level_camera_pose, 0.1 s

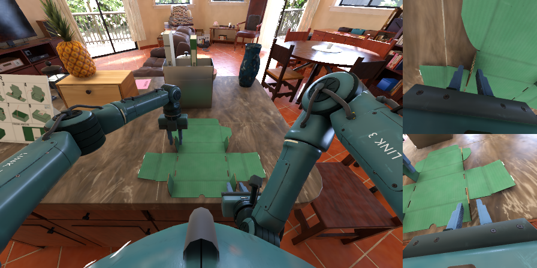R 112 470 245, 1 58 82, 100 -1 0, 30. L -109 467 451, 1 98 -20, 100 0 2, 30. Base. Head 0 43. Camera 512, 0 68 73, 100 0 0
R528617311501558582600499500030 L473617363501598480600500502030 B500500500 E500500

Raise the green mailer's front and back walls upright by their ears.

R528618311 E501500
